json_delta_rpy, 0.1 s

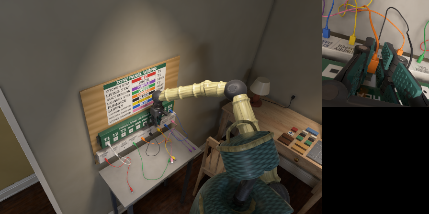R 833 49 268, 4 2 -100, -36 93 0, 15. Camera -235 454 1332, 72 -29 -63, -34 -94 5

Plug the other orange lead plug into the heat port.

{"arm": {"position": {"x": 3.4, "y": 0.9, "z": 0.0}, "grip": 0.00}}
